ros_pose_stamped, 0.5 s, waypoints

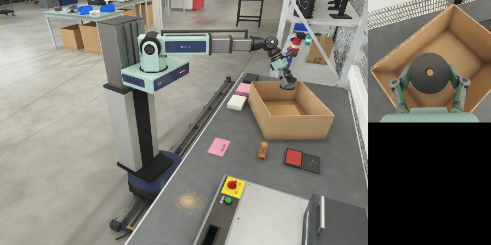R 715 343 1004, 62 -5 -78, -8 -100 0, 79. Base. Camera 977 -1002 1558, -49 68 -55, 82 58 -1
pose: {position: {x: 0.7148, y: 0.3432, z: 1.0044}, orientation: {x: 0.943, y: -0.037, z: 0.330, w: 0.013}}
gripper: {position: 0.0792}
base: {forward: 0.0000, left: 0.0000, turn_left: 0.000}

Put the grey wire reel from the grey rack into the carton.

pose: {position: {x: 0.7245, y: 0.3416, z: 0.8947}, orientation: {x: 0.942, y: -0.033, z: 0.333, w: 0.011}}
gripper: {position: 0.0502}
